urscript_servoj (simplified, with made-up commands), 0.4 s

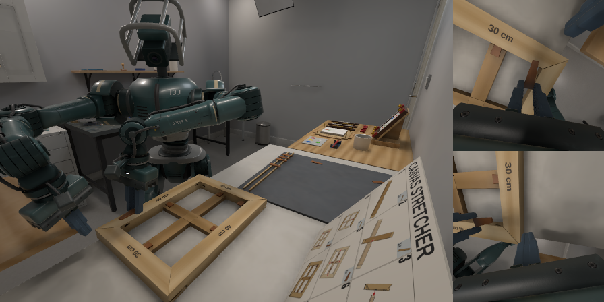R joints 87 22 -90 66 104 -90 -21, 532 -99 78, -21 18 -96, 87 -41 -26, 0. L joints 98 16 -102 95 93 -72 52, 453 -10 79, 9 -12 -99, -44 -90 7, 18. Torso joints 305. Base. Camera 946 212 422, -93 5 -35, 5 100 0
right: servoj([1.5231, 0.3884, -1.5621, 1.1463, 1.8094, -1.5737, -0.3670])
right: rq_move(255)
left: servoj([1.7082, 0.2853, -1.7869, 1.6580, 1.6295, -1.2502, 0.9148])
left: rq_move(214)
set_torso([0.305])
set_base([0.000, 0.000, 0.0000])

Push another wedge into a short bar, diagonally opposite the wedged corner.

right: servoj([1.5175, 0.3704, -1.5614, 1.1174, 1.8177, -1.5788, -0.3404])
right: rq_move(254)
left: servoj([1.7061, 0.2927, -1.7899, 1.6695, 1.6241, -1.2513, 0.8837])
left: rq_move(255)
